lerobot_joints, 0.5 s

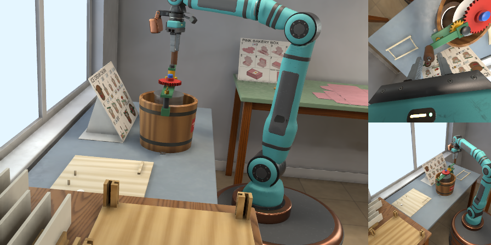R joints 18 -10 97 2 94 -9, 527 -141 381, 0 4 -100, 15 99 4, 38. Base. Camera 168 1664 645, 15 -94 -31, -98 -18 8
{"j1.pos": 17.7, "j2.pos": -9.9, "j3.pos": 97.0, "j4.pos": 2.0, "j5.pos": 93.6, "j6.pos": -9.0, "grip.pos": 34, "forward.pos": 0.0, "left.pos": 0.0, "turn_left.pos": 0.0}

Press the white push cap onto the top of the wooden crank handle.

{"j1.pos": 7.2, "j2.pos": -9.9, "j3.pos": 95.0, "j4.pos": 2.0, "j5.pos": 95.5, "j6.pos": -1.7, "grip.pos": 34, "forward.pos": 0.0, "left.pos": 0.0, "turn_left.pos": 0.0}
